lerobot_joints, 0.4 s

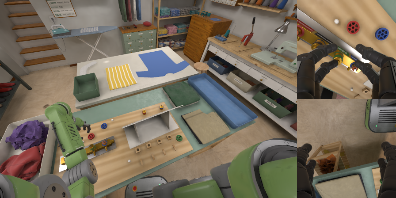R joints 85 -49 86 74 124 142 -51, 106 -496 186, 0 0 -100, 0 100 0, 126, tips 18 -74 147, 18 74 147, -18 74 147, -18 -74 147. L joints 28 -11 55 70 117 151 -127, 436 387 168, 0 0 -100, 80 -60 0, 33, tips 18 24 146, 18 -25 146, -18 -25 147, -18 25 146. Torso joints 825. Base. Camera 107 -8 848, 65 -7 -76, -10 -99 0
{"right_j1.pos": 84.9, "right_j2.pos": -49.3, "right_j3.pos": 85.5, "right_j4.pos": 73.8, "right_j5.pos": 124.4, "right_j6.pos": 142.1, "right_j7.pos": -50.5, "right_grip.pos": 100, "right_thumb_x.pos": 18.4, "right_thumb_y.pos": -73.8, "right_thumb_z.pos": 146.7, "right_index_x.pos": 18.4, "right_index_y.pos": 73.7, "right_index_z.pos": 146.7, "right_middle_x.pos": -18.4, "right_middle_y.pos": 73.7, "right_middle_z.pos": 146.7, "right_ring_x.pos": -18.4, "right_ring_y.pos": -73.7, "right_ring_z.pos": 146.7, "left_j1.pos": 27.9, "left_j2.pos": -11.3, "left_j3.pos": 55.0, "left_j4.pos": 70.1, "left_j5.pos": 117.4, "left_j6.pos": 150.8, "left_j7.pos": -127.1, "left_grip.pos": 26, "left_thumb_x.pos": 18.4, "left_thumb_y.pos": 24.4, "left_thumb_z.pos": 146.5, "left_index_x.pos": 18.4, "left_index_y.pos": -24.9, "left_index_z.pos": 146.3, "left_middle_x.pos": -18.4, "left_middle_y.pos": -24.6, "left_middle_z.pos": 146.5, "left_ring_x.pos": -18.4, "left_ring_y.pos": 24.6, "left_ring_z.pos": 146.4, "t1.pos": 824.7, "forward.pos": 0.0, "left.pos": 0.0, "turn_left.pos": 0.0}

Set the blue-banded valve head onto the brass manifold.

{"right_j1.pos": 85.2, "right_j2.pos": -49.5, "right_j3.pos": 85.6, "right_j4.pos": 73.8, "right_j5.pos": 124.4, "right_j6.pos": 142.1, "right_j7.pos": -50.7, "right_grip.pos": 100, "right_thumb_x.pos": 18.4, "right_thumb_y.pos": -73.8, "right_thumb_z.pos": 146.7, "right_index_x.pos": 18.4, "right_index_y.pos": 73.6, "right_index_z.pos": 146.7, "right_middle_x.pos": -18.4, "right_middle_y.pos": 73.6, "right_middle_z.pos": 146.7, "right_ring_x.pos": -18.4, "right_ring_y.pos": -73.6, "right_ring_z.pos": 146.7, "left_j1.pos": 28.1, "left_j2.pos": -11.6, "left_j3.pos": 55.2, "left_j4.pos": 70.2, "left_j5.pos": 117.3, "left_j6.pos": 150.9, "left_j7.pos": -127.2, "left_grip.pos": 27, "left_thumb_x.pos": 18.0, "left_thumb_y.pos": 24.8, "left_thumb_z.pos": 147.0, "left_index_x.pos": 18.4, "left_index_y.pos": -25.8, "left_index_z.pos": 146.2, "left_middle_x.pos": -18.4, "left_middle_y.pos": -25.0, "left_middle_z.pos": 146.4, "left_ring_x.pos": -18.4, "left_ring_y.pos": 25.2, "left_ring_z.pos": 145.9, "t1.pos": 824.7, "forward.pos": 94.4, "left.pos": -45.4, "turn_left.pos": -0.1}
